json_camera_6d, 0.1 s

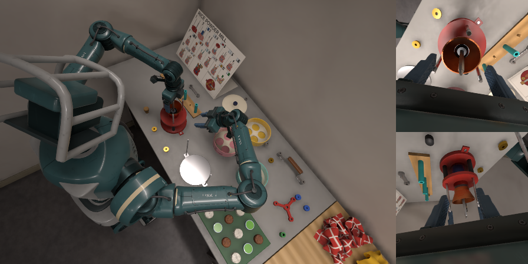R 11 -55 953, -69 -2 73, -46 78 -42, 52. L -115 -139 973, -10 44 90, 46 -78 43, 92. Base. Camera 1020, 9 -43 -90
{"right": {"position": [0.011, -0.055, 0.953], "rotation": [0.563, 0.620, 0.546, -0.460, 0.784, -0.416], "gripper": 0.052}, "left": {"position": [-0.115, -0.139, 0.973], "rotation": [-0.882, -0.455, 0.127, 0.462, -0.777, 0.428], "gripper": 0.092}, "base": [0.000, 0.000, 0.000]}

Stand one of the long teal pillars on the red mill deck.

{"right": {"position": [0.011, -0.055, 0.953], "rotation": [0.563, 0.620, 0.546, -0.460, 0.784, -0.416], "gripper": 0.052}, "left": {"position": [-0.096, -0.163, 0.940], "rotation": [-0.901, -0.420, 0.108, 0.423, -0.796, 0.433], "gripper": 0.052}, "base": [0.000, 0.000, 0.000]}
